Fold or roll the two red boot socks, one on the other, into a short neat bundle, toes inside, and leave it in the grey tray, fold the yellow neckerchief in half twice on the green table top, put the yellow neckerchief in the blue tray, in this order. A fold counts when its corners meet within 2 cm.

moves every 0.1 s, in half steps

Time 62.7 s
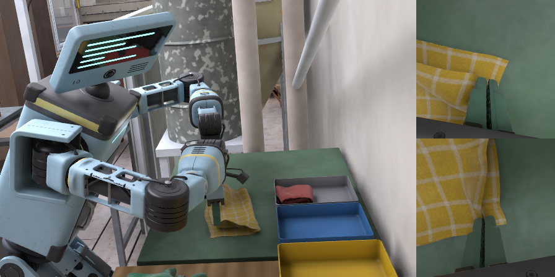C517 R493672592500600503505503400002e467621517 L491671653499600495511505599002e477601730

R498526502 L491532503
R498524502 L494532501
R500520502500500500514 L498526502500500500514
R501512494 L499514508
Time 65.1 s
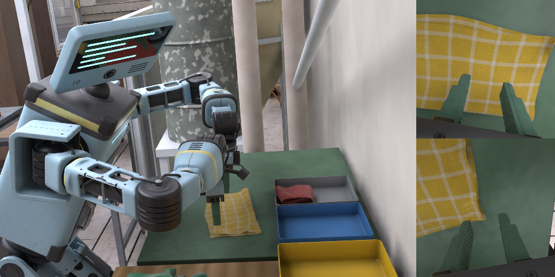C517 R493665584500600503505503400032e464617511 L502665634494600498506502600038e486599712

R500500500500504500504 L541498401503494505500e528502393
R495498505498522498500 L541498401503494507500e520506390
R492498509499542494507 L541498399503496505500e513508385
R488500510499552494500 L539500401503496505500e505516383
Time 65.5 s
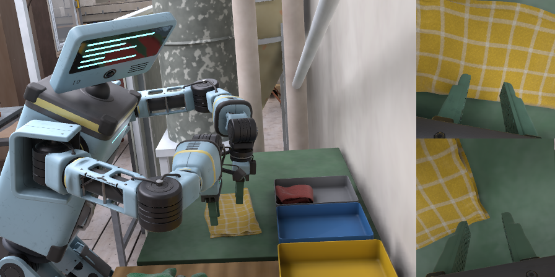C517 R492665585503600502483502401040e464617511 L511664612489599501502499600038e491600686

R488494510499554494504 L538496405503494505504e493512385
R488496510499554494500 L535498412e487510384
R490498509499554492504 L533498422502496502500e478510391
R489498508497554493500 L529500436502496502500
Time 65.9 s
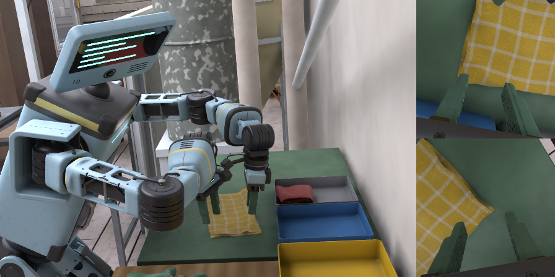C517 R489664587509600499445504416048e465617513 L518664593485599503499497600042e488603661

R488496510499548494500 L523498449502498502500
R493498507501530496500 L513500472
hold
R502500500500502500500
